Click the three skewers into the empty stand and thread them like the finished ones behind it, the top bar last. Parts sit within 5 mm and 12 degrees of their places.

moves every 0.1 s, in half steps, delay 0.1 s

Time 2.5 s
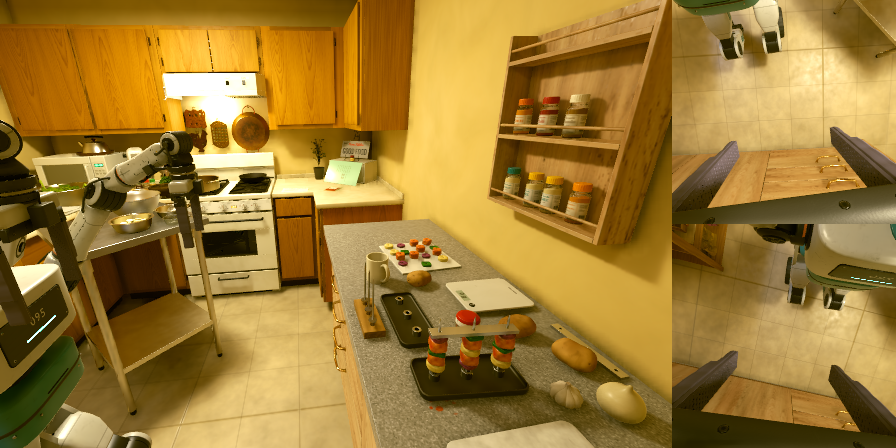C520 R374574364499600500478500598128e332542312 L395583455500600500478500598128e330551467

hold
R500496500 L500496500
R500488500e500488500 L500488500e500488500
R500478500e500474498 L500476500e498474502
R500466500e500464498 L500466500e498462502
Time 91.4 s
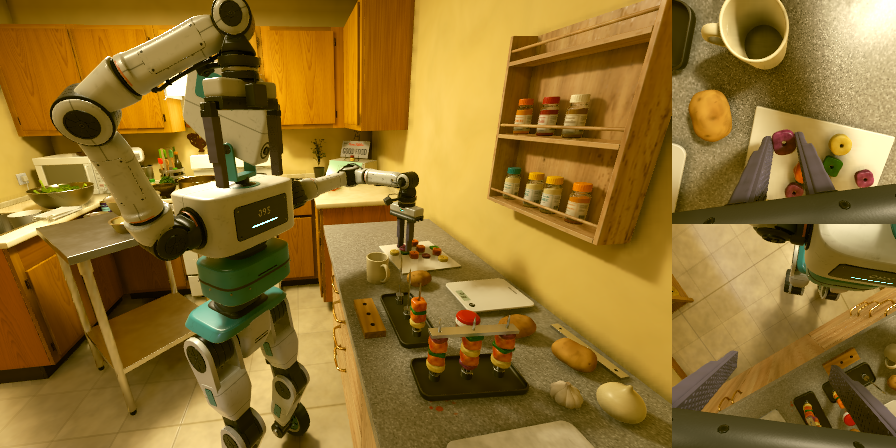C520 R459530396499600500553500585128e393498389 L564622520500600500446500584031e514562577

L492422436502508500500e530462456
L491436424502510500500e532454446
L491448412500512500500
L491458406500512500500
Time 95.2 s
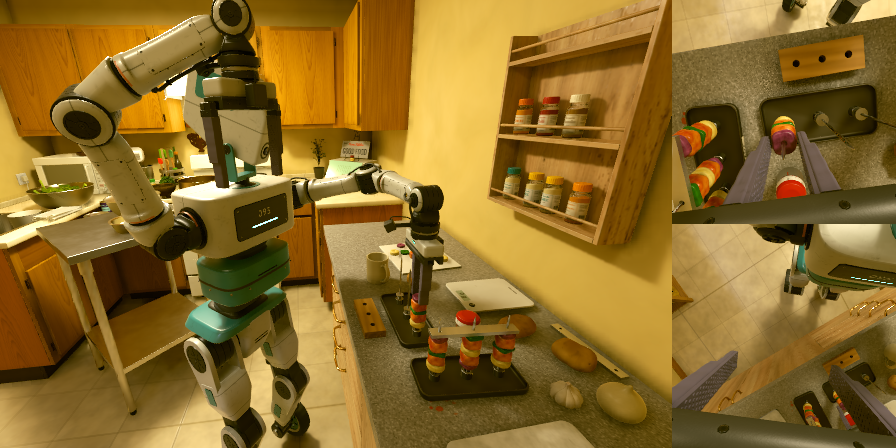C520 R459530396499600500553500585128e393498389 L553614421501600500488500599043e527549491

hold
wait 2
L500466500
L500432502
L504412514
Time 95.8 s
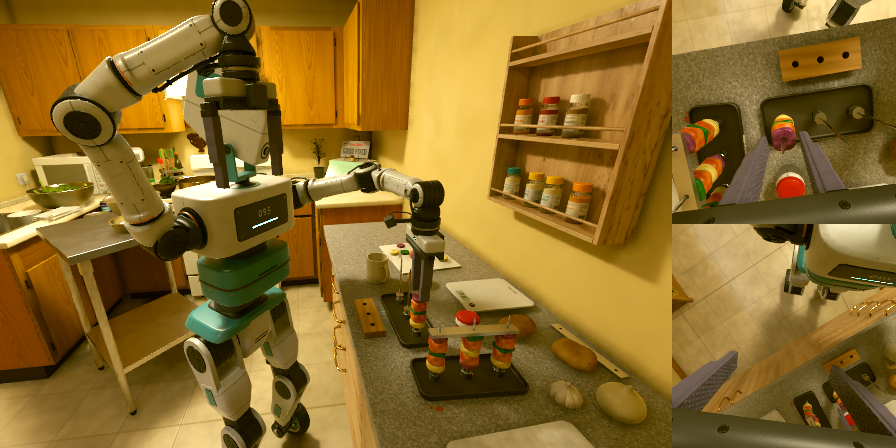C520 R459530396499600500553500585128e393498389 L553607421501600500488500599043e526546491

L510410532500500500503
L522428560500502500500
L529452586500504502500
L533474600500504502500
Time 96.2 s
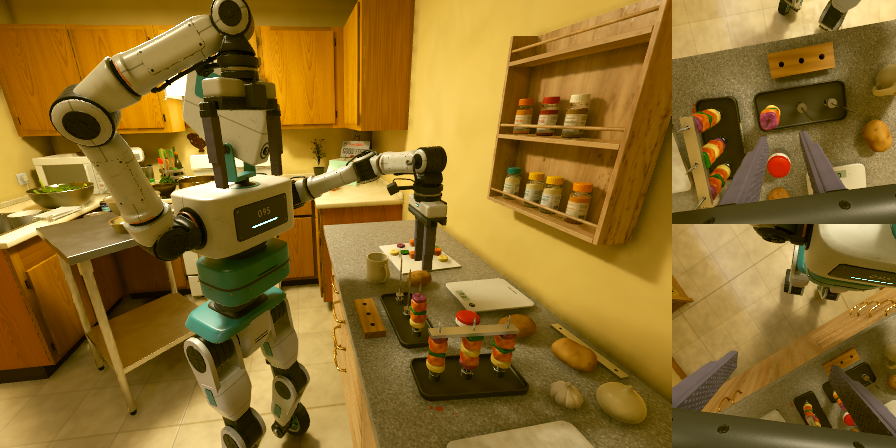C520 R459530396499600500553500585128e393498389 L557591433501600499490501599046e527539501

L533488602500504500500e517492592
L533500602502506500500e511498590
L533506604502506500500e509506586
L535510604500504500500e505512586
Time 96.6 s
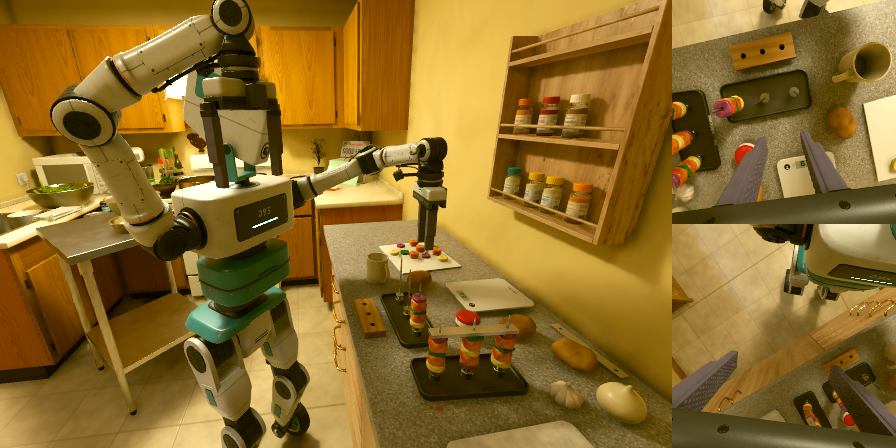C520 R459530396499600500553500585128e393498389 L563590453501600499494501600046e530538517

L535512604500504502500e499514582
L535512604502504502500
L533510602502504500500
L533510602502504500500
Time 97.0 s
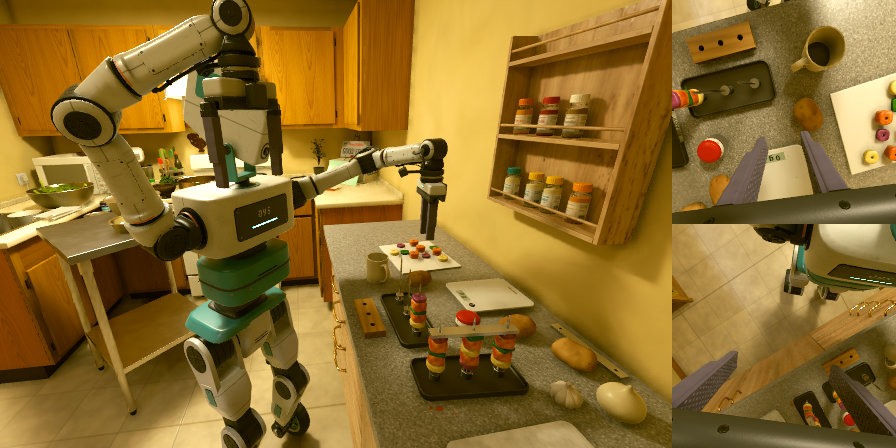C520 R459530396499600500553500585128e393498389 L572593479500600499497501600046e530542540

L535510604502504500500
L535510604502506500500
L533512602
L533516602500504500500
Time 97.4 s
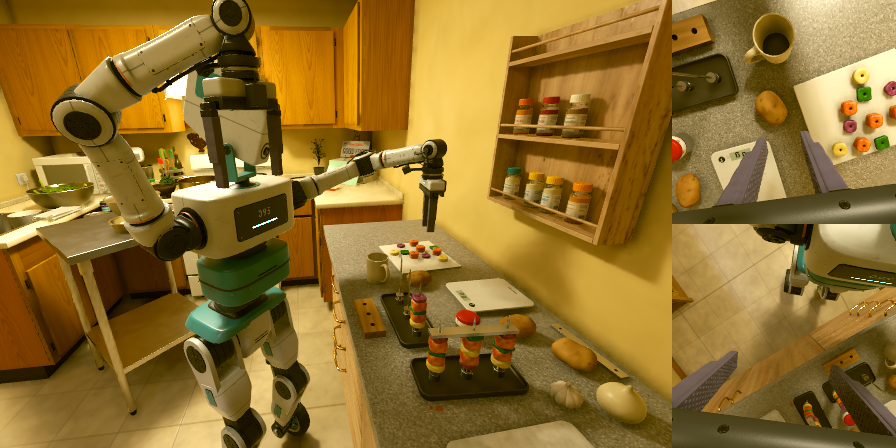C520 R459530396499600500553500585128e393498389 L580595502500600499501501600046e527547553

L533520602500504500500e484516544
L533530598502504500500e482512538
L533540592502504498500e486520534
L529556584500504498500
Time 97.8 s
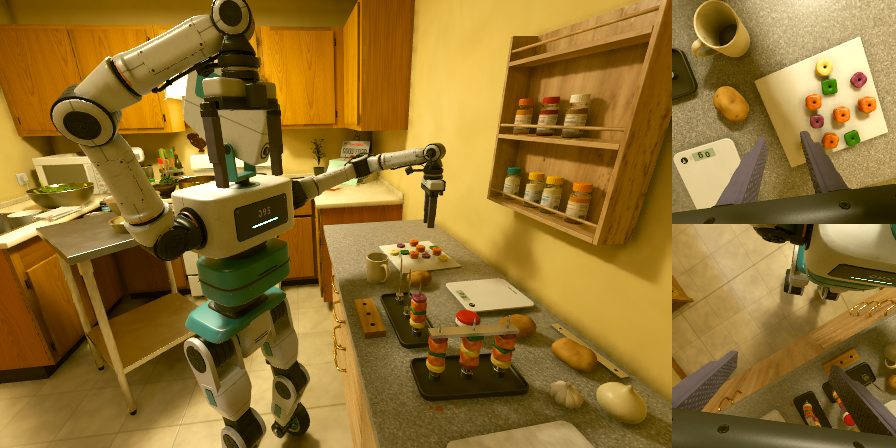C520 R459530396499600500553500585128e393498389 L587602524500600499504501600046e524551562

L525572576500504500500
L520588558
L514594540
L508584522502502498500
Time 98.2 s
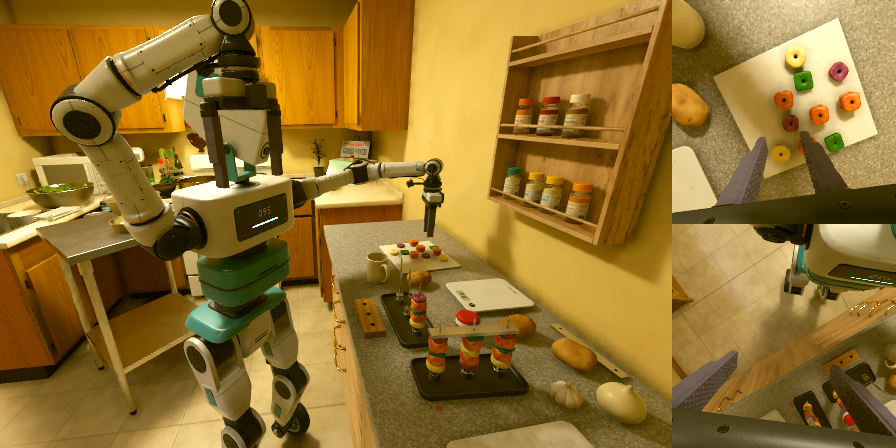C520 R459530396499600500553500585128e393498389 L592620538500600499506501600046e522559566

L504568510
L502538502
L500510500
hold
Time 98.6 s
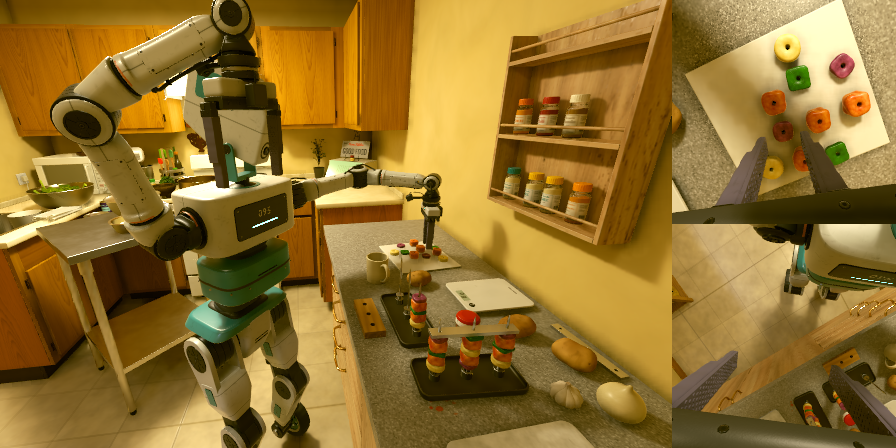C520 R459530396499600500553500585128e393498389 L592630539500600500507500600046e522561567

hold
L498526500500498500500
L498552498500498502500
L498554500
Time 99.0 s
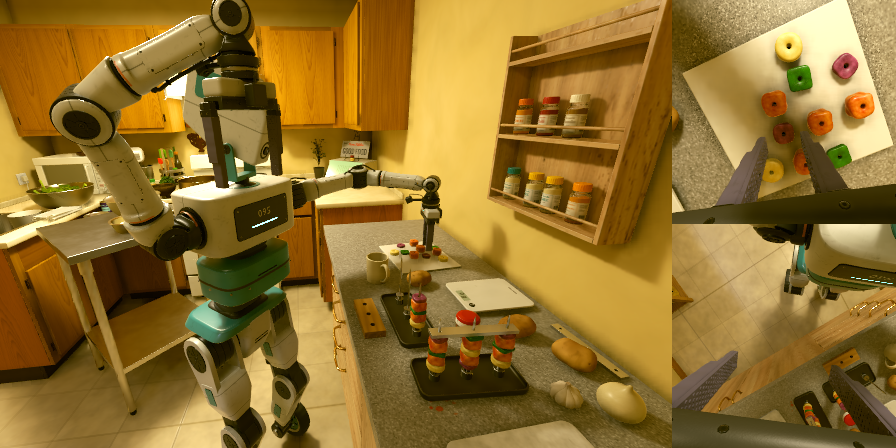C520 R459530396499600500553500585128e393498389 L592635539500600500506500600046e522563567

L500542500500500500497
L500524500
L500510498
hold
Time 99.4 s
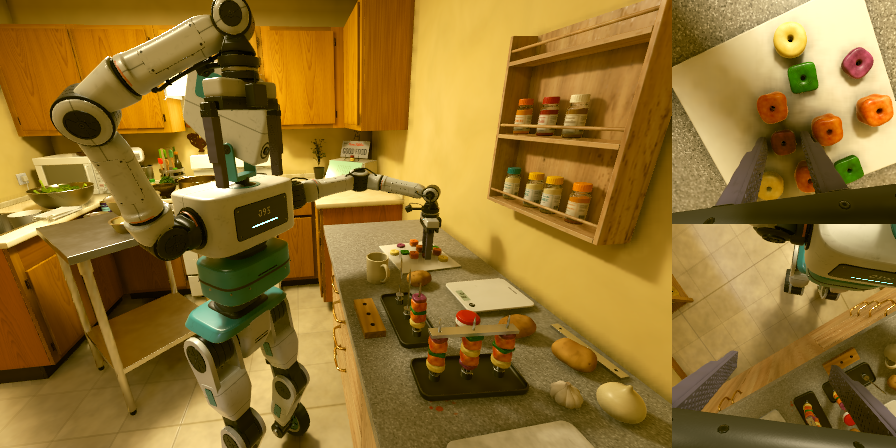C520 R459530396499600500553500585128e393498389 L592642539500600500506500600044e523565567

L500500500500500500497
hold
L500500500500500500497
hold
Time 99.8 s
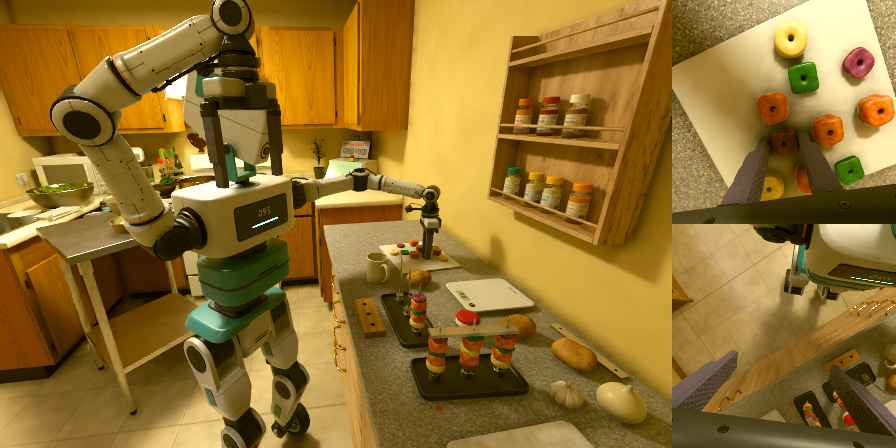C520 R459530396499600500553500585128e393498389 L592642539500600500506500600038e523565567

L500500500500500500497
hold
L500500500500500500497
hold
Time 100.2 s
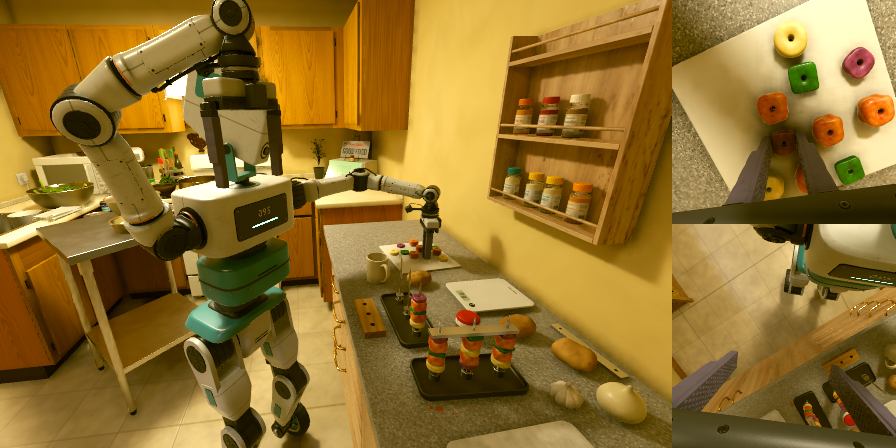C520 R459530396499600500553500585128e393498389 L592642539500600500506500600033e523565567

L500494500
L500468500500500500497
L500438498e496480502
L496414492e494472502
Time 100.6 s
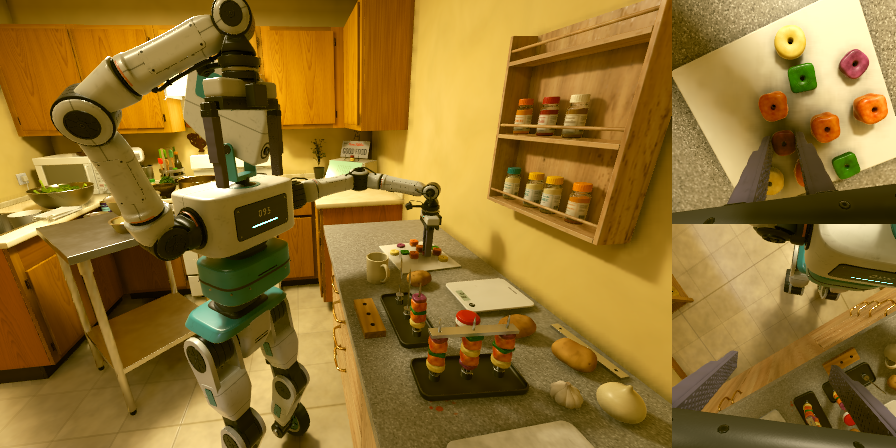C520 R459530396499600500553500585128e393498389 L592637539500600500506500600032e522564567

L492402482e496472498
L484404464500498500500e502470492
L478412448500496500500
L472424434500496502500
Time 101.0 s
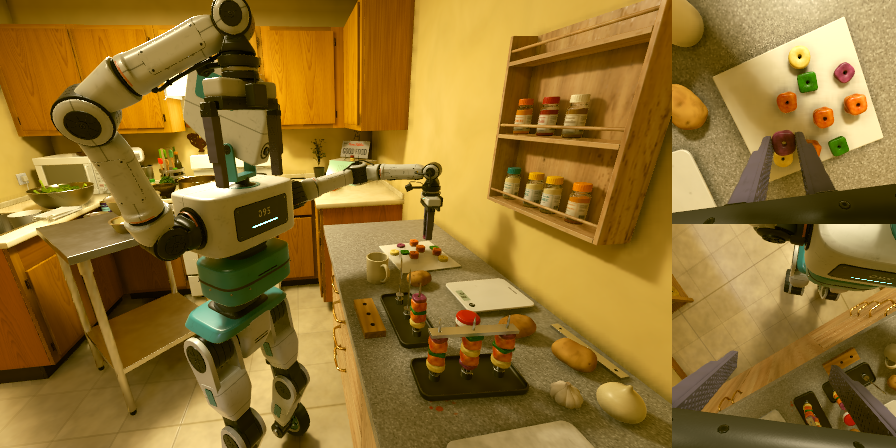C520 R459530396499600500553500585128e393498389 L588614531501600500504500600032e522556566

L469436424500496502500
L465450414500496500500
L461462408500496500500
L461470406500494502500
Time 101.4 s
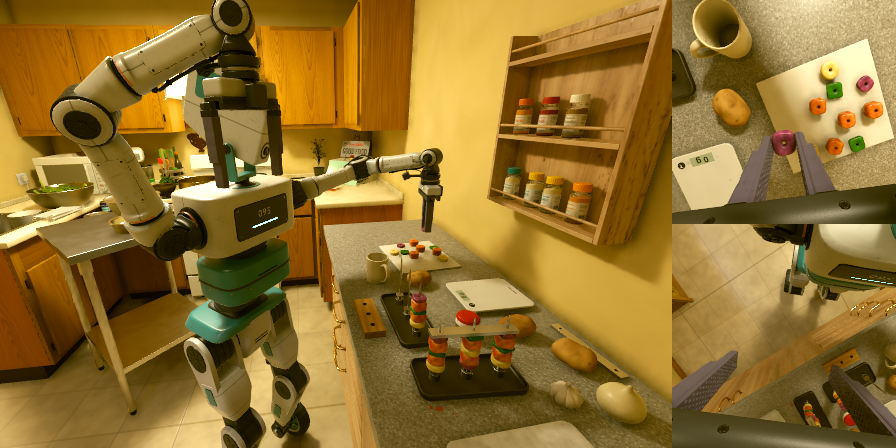C520 R459530396499600500553500585128e393498389 L582603515501600500502500600032e524552562

L461476404500494502500e514474458
L459484404500496500500e512474458
L459490402498496500500e514482454
L459494402498494502500e514482446
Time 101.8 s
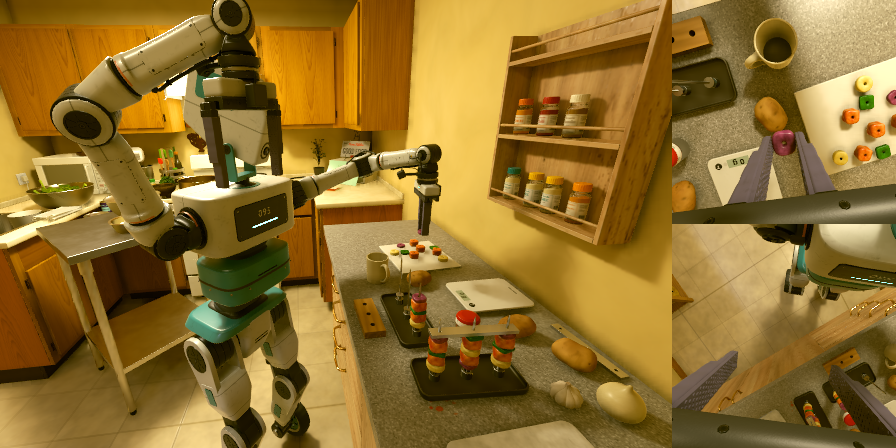C520 R459530396499600500553500585128e393498389 L572598491501600500497500600032e528546550

L461496402498494502500
L461498402498496500500
L459500400498496500500
L459500402500494500500
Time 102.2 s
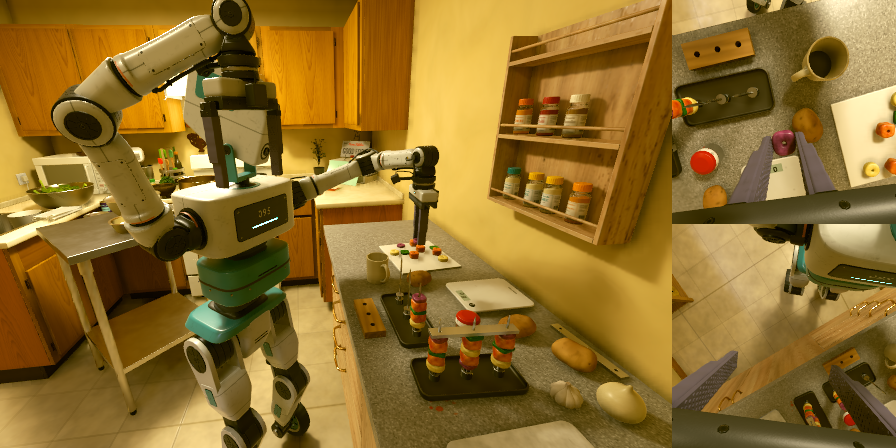C520 R459530396499600500553500585128e393498389 L564597472500600500494500600032e530543540

L459500402500494500500
L459500400498496500500e499484422
L461502404498496500500e495484422
L467504420500496500500
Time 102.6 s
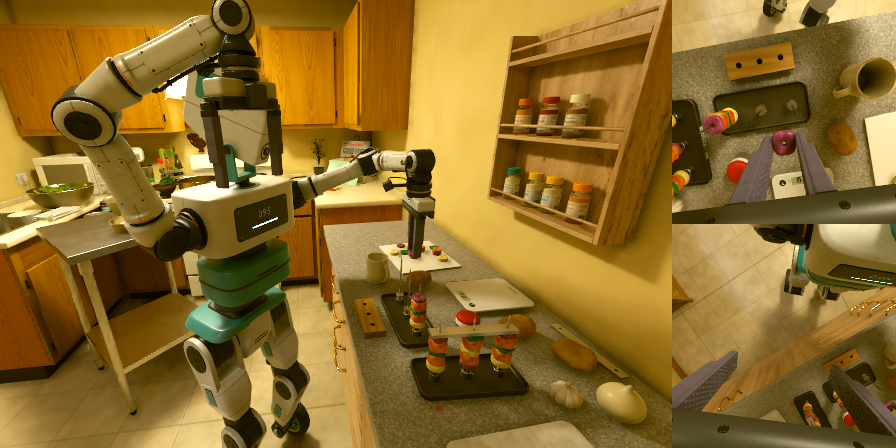C520 R459530396499600500553501585128e393498389 L553597447500600500489500599032e531539518

L474506440498496500500
L486506468
hold
hold
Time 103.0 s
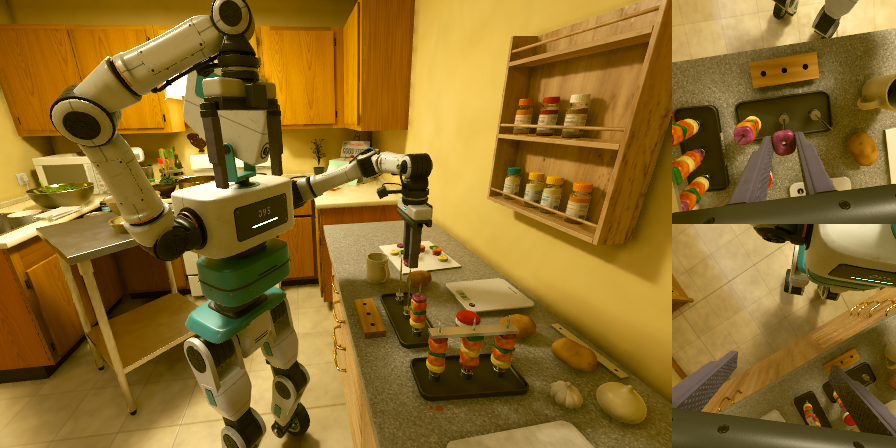C520 R459530396499600500553500585128e393498389 L550598439500600500487500599032e530539511

hold
L502510500500502500500
L502520500
L502526500
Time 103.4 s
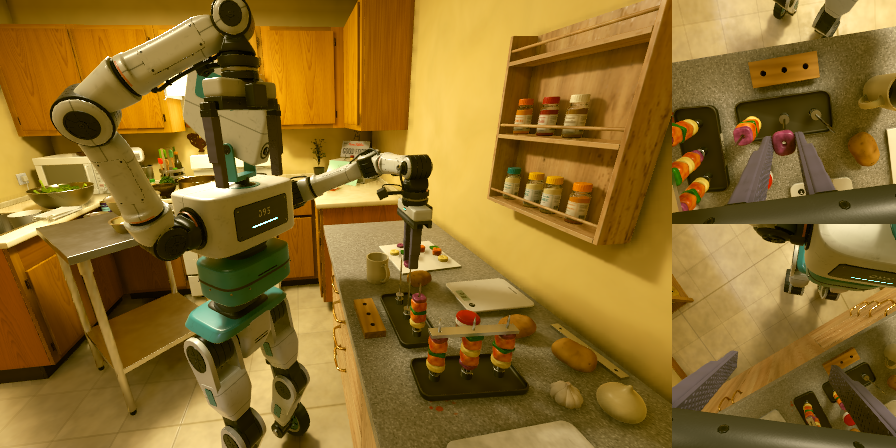C520 R459530396499600500553500585128e393498389 L550601439500600500488500599032e530540511

L500530500
L500542502
L500558500
L500576500
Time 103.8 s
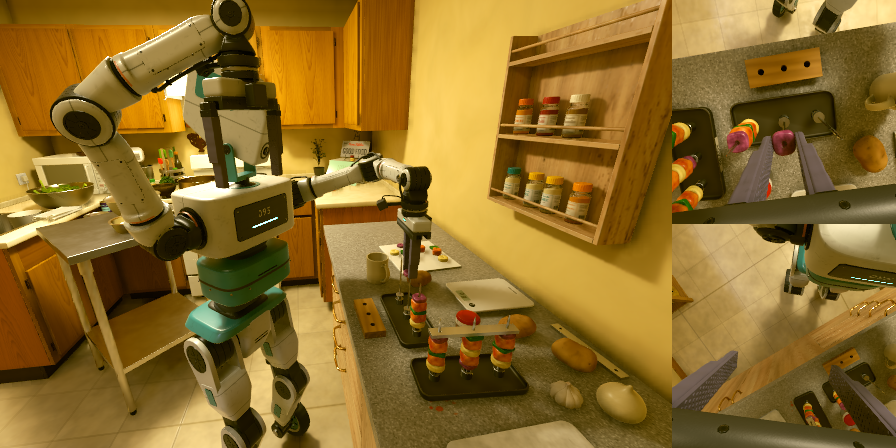C520 R459530396499600500553500585128e393498389 L550608439500600500488500599032e531543512

L500586500
L500586500
L500578500e506528496
L500558500500500500500
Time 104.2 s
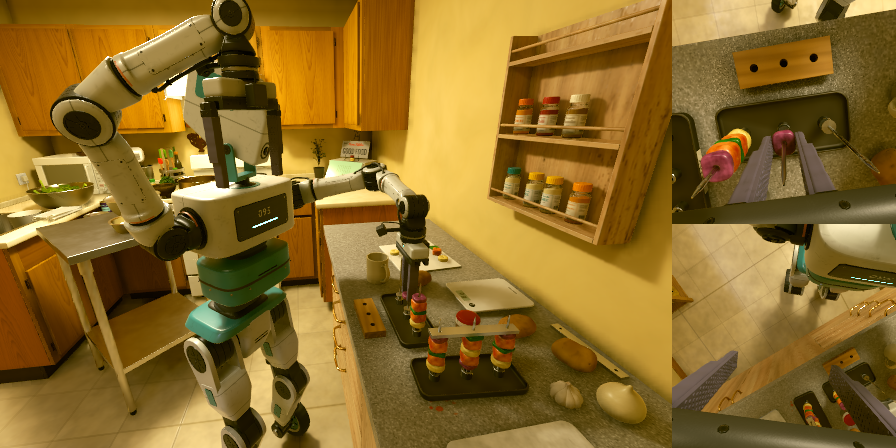C520 R459530396499600500553500585128e393498389 L550629439500600500488500599032e534552512

L500536500
L500516500
hold
L500500500
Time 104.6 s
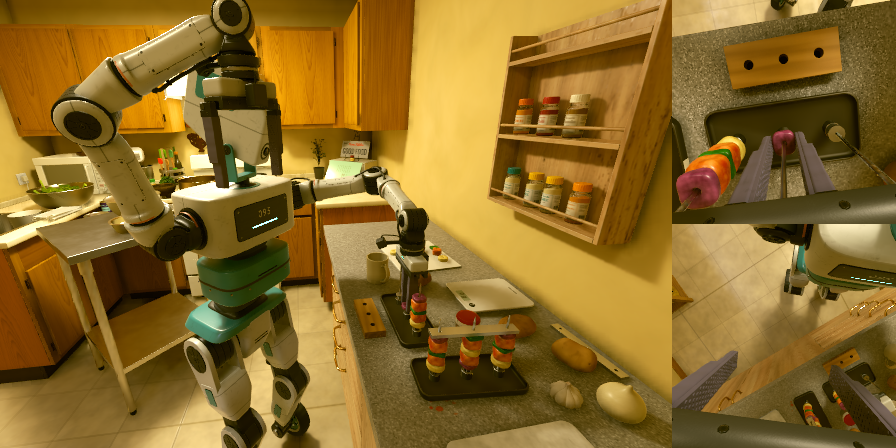C520 R459530396499600500553500585128e393498389 L550634439500600500488500599032e534554512

hold
L500500500500500500512
hold
hold
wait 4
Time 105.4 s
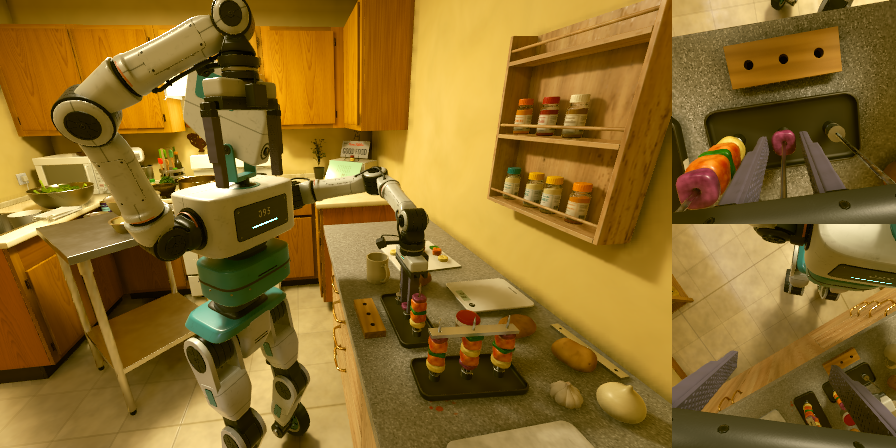C520 R459530396499600500553500585128e393498389 L550634439500600500488500599044e534555512

hold
L500468500
L500432500
L500408500
L500398502
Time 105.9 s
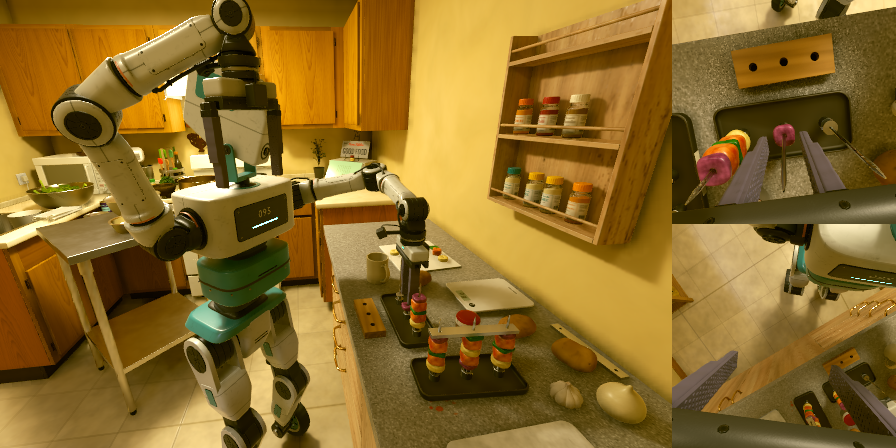C520 R459530396499600500553500585128e393498389 L550621439500600500488500599044e533549512

L504394504502498500500
L512400512502494500504
L538432536500482500500e492470518
L564466560500468500500e500486536
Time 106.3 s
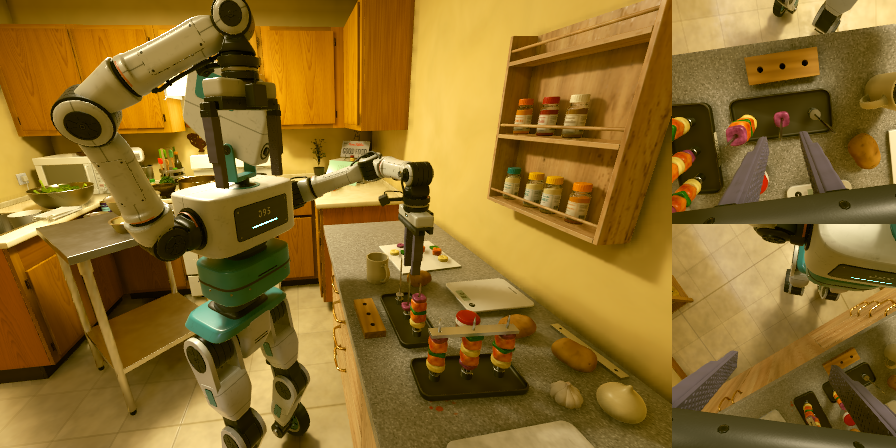C520 R459530396499600500553500585128e393498389 L552602441500600500484500599044e531542512

L575488573500462502500e504500540
L575498575500462500500
L569502575500462498500
L563500576500462500500
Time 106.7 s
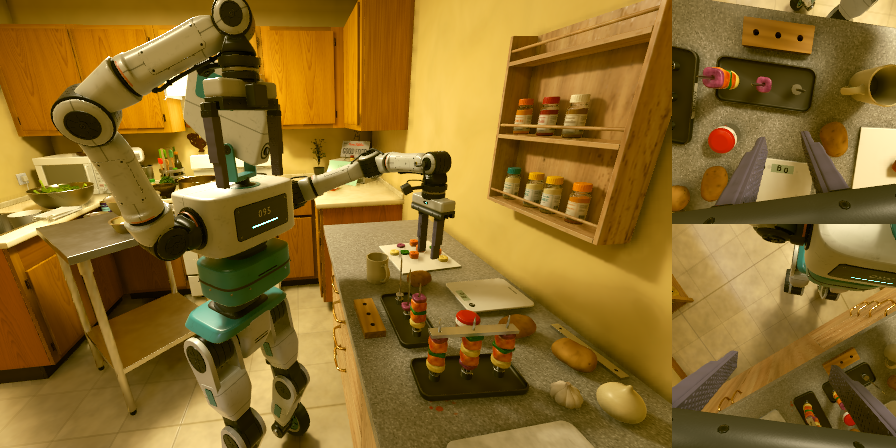C520 R459530396499600500553500585128e393498389 L570599459500600500454500589048e532542523

L559500578502462500500
L553500580502462500500
L545500580500462498500
L537500582500464498500
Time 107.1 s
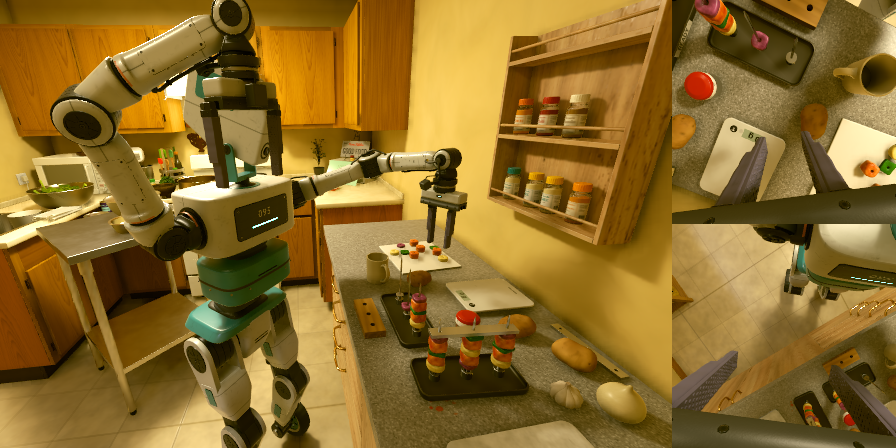C520 R459530396499600500553500585128e393498389 L582599477500600500430500571048e532544531

L529500586502464500500
L521500588502462500500e488496550
L511500590500462500500e484498560
L501500592500462500500
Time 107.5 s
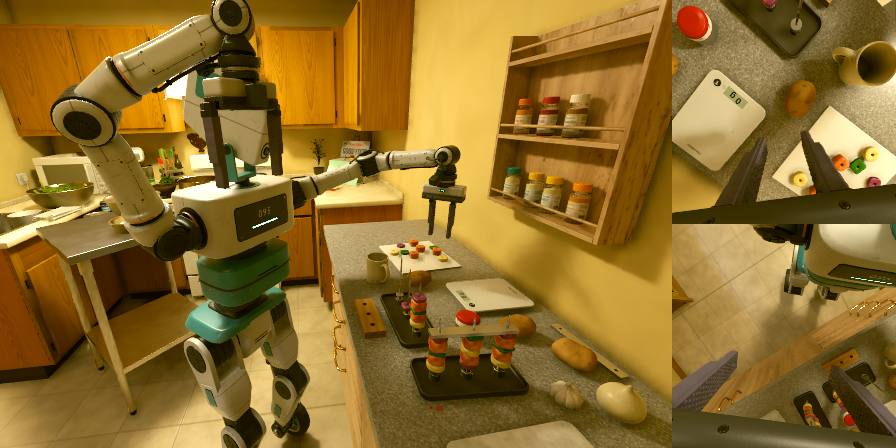C520 R459530396499600500553500585128e393498389 L587599496500600500412500548048e529544543

L491500596500462500500
L483502598500464500500
L477514600502464500500
L475528600502464500500
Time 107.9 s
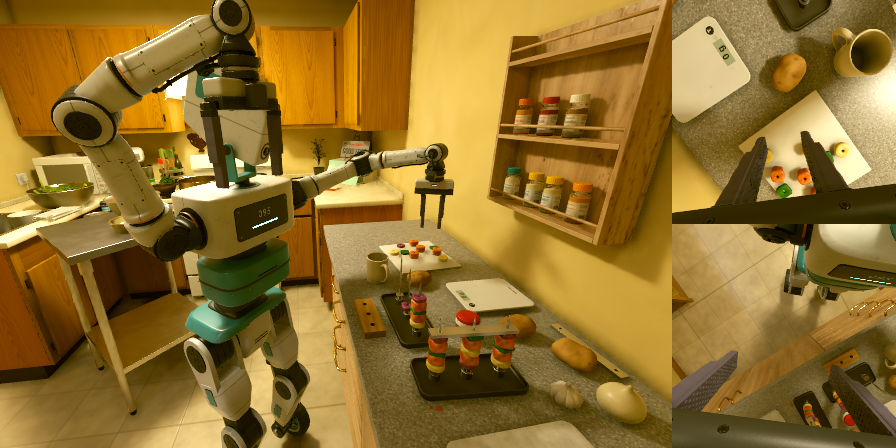C520 R459530396499600500553500585128e393498389 L584600518500600500402500521048e523548561

L477548590500466500500
L481568576500472502500
L486586556502480502500
L492596538502486500500
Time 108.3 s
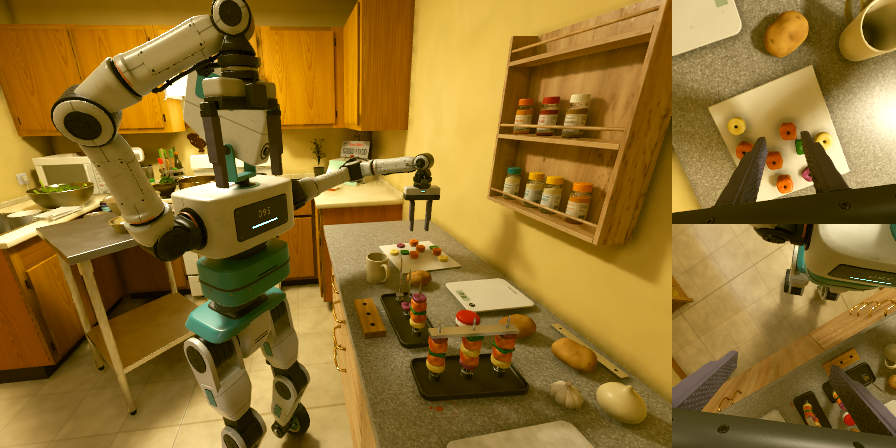C520 R459530396499600500553500585128e393498389 L580612534500600500400500501048e517555572

L496586520500492500500
L498568508
L498538502
hold
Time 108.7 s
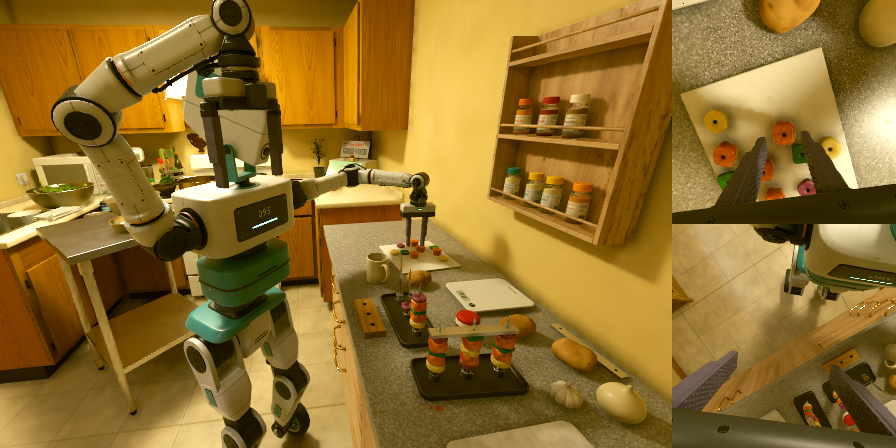C520 R459530396499600500553500585128e393498389 L579630538499600500400499496048e514562576

hold
hold
L502522500500508500500
L502544500500516500500
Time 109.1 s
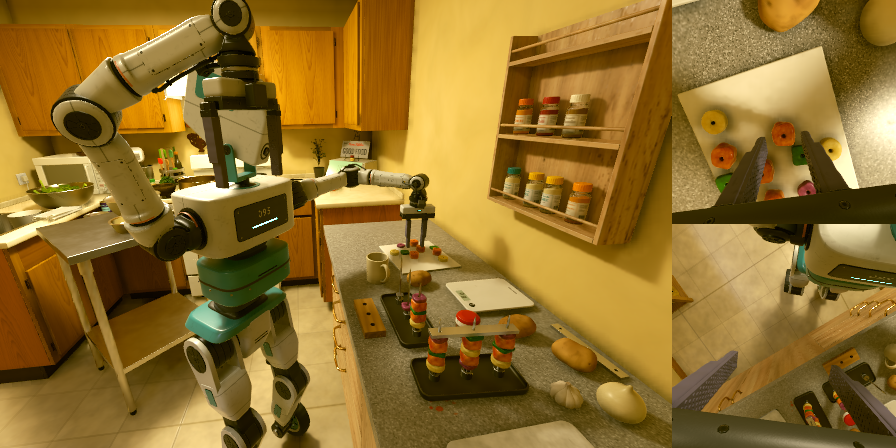C520 R459530396499600500553500585128e393498389 L579632538500600500400500498048e514563576

L502548500500512500500e500498498
L502538500500506498497
L502522500
L500512500
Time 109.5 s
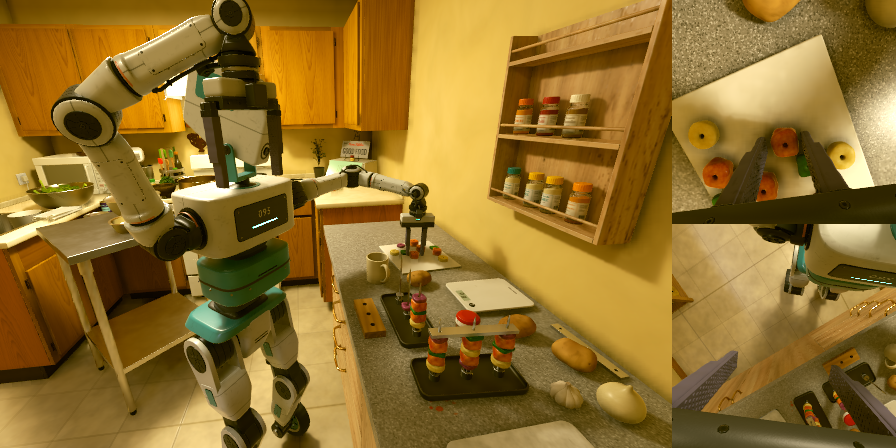C520 R459530396499600500553500585128e393498389 L579640538500600500400500505048e515563576

L500504500
hold
L500500500500500500497
hold
